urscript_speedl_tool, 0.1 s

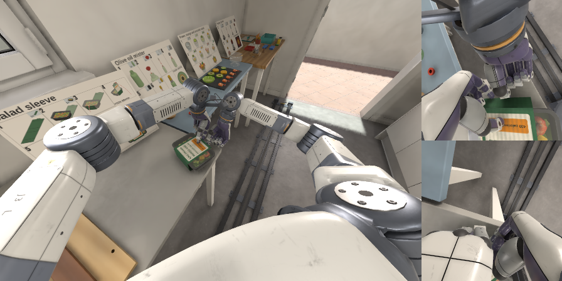R -16 496 402, -67 46 -59, 34 89 30, 0, tips 21 44 80, 17 47 124, 6 43 74, -10 40 66, -22 39 59. L -41 470 418, -18 86 -47, -30 -51 -81, 26, tips 14 -17 125, 16 -72 126, 6 -44 74, -10 -40 66, -22 -39 60. Base. Camera 1303, 0 76 65, 100 0 0

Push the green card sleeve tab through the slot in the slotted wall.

speedl(in_tool([0.000, 0.012, 0.001, -0.13, 0.01, -0.01]), a=5) # right
rq_move(255) # right
set_thumb([0.000, 0.000, 0.000]) # right
set_index([0.000, 0.000, 0.000]) # right
set_middle([0.000, 0.000, 0.000]) # right
set_ring([0.000, 0.000, 0.000]) # right
set_little([0.000, 0.000, 0.000]) # right
speedl(in_tool([-0.003, -0.003, -0.006, 0.00, 0.13, -0.22]), a=5) # left
rq_move(229) # left
set_thumb([0.002, -0.010, -0.006]) # left
set_index([0.000, 0.000, 0.000]) # left
set_middle([0.000, 0.000, 0.000]) # left
set_ring([0.000, 0.000, 0.000]) # left
set_little([0.000, 0.000, 0.000]) # left
set_base([0.000, 0.000, 0.00])
